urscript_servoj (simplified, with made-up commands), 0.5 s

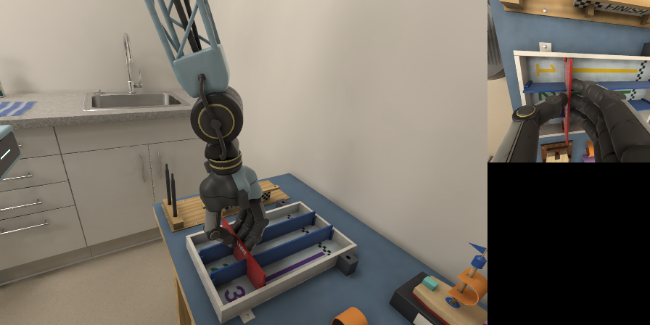R joints 11 32 -1 128 13 11 -28, 595 -106 848, 17 0 -99, 98 6 17, 0, tips 0 -12 176, 30 10 178, 0 11 178, -30 11 178. Torso joints 498. Camera 413 -474 1217, 41 81 -42, 90 -43 6
servoj([0.1985, 0.5574, -0.0175, 2.2314, 0.2335, 0.1957, -0.4938])
rq_move(255)
set_thumb([0.000, -0.012, 0.176])
set_index([0.030, 0.010, 0.178])
set_middle([0.000, 0.011, 0.178])
set_ring([-0.030, 0.011, 0.178])
set_torso([0.498])

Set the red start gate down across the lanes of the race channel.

servoj([0.1983, 0.5586, -0.0176, 2.2314, 0.2333, 0.1945, -0.4938])
rq_move(232)
set_thumb([0.000, -0.021, 0.175])
set_index([0.030, 0.019, 0.178])
set_middle([0.000, 0.019, 0.178])
set_ring([-0.030, 0.020, 0.178])
